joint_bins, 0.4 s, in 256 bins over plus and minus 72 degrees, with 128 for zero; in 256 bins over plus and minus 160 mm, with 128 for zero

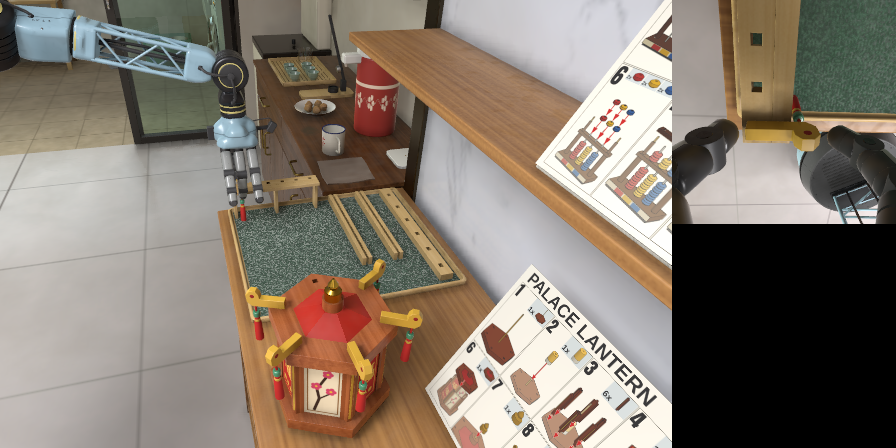R joints -52 68 -73 89 64 75 87, 780 129 907, -3 -5 -100, -46 -88 6, 77, tips 0 -51 176, 30 124 157, 0 49 178, -30 125 157. Torso joints 477. Base. Camera 174 -806 1533, 59 57 -57, 71 -70 3

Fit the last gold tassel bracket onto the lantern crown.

128 128 128 128 128 129 129 110 128 134 128 128 128 128 128 123 128 128 128 128 128 128 128 128
